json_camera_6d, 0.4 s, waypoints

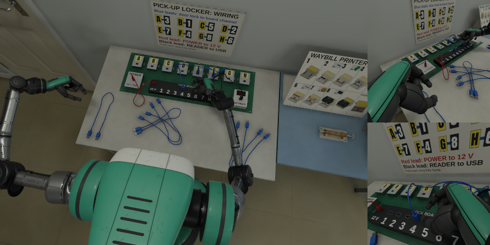R 47 -182 1077, -74 3 67, 18 -96 23, 6, tips 17 34 123, 16 65 125, 7 44 63, -10 42 56, -22 42 51. L -455 -121 933, 53 53 66, -53 82 -22, 9, tips 15 -29 124, 15 -64 126, 7 -43 74, -10 -40 66, -21 -39 59. Base. Camera 1061, 0 -32 -95
{"right": {"position": [0.047, -0.182, 1.077], "rotation": [-0.648, -0.291, -0.703, 0.177, -0.956, 0.233], "gripper": 0.006, "thumb": [0.017, 0.034, 0.123], "index": [0.016, 0.065, 0.125], "middle": [0.007, 0.044, 0.063], "ring": [-0.010, 0.042, 0.056], "little": [-0.022, 0.042, 0.051]}, "left": {"position": [-0.455, -0.121, 0.933], "rotation": [0.654, 0.238, -0.718, -0.535, 0.817, -0.217], "gripper": 0.009, "thumb": [0.015, -0.029, 0.124], "index": [0.015, -0.064, 0.126], "middle": [0.007, -0.043, 0.074], "ring": [-0.010, -0.040, 0.066], "little": [-0.021, -0.039, 0.059]}, "base": [0.000, 0.000, 0.000]}

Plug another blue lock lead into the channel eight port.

{"right": {"position": [0.122, -0.145, 1.017], "rotation": [-0.843, -0.091, -0.530, 0.011, -0.988, 0.151], "gripper": 0.009, "thumb": [0.016, 0.030, 0.124], "index": [0.015, 0.065, 0.126], "middle": [0.006, 0.044, 0.070], "ring": [-0.010, 0.040, 0.062], "little": [-0.022, 0.040, 0.056]}, "left": {"position": [-0.455, -0.120, 0.933], "rotation": [0.661, 0.232, -0.714, -0.526, 0.822, -0.220], "gripper": 0.010, "thumb": [0.015, -0.029, 0.124], "index": [0.016, -0.064, 0.126], "middle": [0.007, -0.043, 0.074], "ring": [-0.010, -0.040, 0.066], "little": [-0.021, -0.039, 0.059]}, "base": [0.000, 0.000, 0.000]}
